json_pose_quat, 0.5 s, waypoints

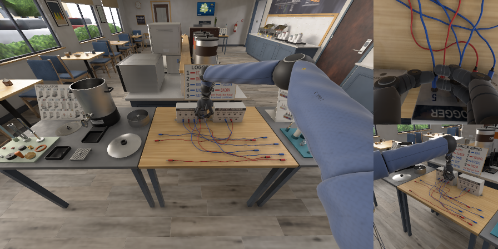R 976 -131 88, 7 0 -100, 0 100 0, 1, tips 0 -14 160, 15 6 161, -15 12 161. Base. Camera 143 -4 710, 77 0 -64, 0 -100 0
{"arm": {"position": [0.976, -0.131, 0.088], "rotation": [0.036, 0.000, 0.999, 0.002], "gripper": 0.001, "thumb": [0.000, -0.014, 0.160], "index": [0.015, 0.006, 0.161], "middle": [-0.015, 0.012, 0.161]}, "base": [0.000, 0.000, 0.000]}

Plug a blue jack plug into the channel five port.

{"arm": {"position": [0.990, -0.132, 0.089], "rotation": [0.036, 0.000, 0.999, 0.001], "gripper": 0.000, "thumb": [0.000, 0.003, 0.148], "index": [0.015, -0.009, 0.152], "middle": [-0.015, -0.003, 0.153]}}
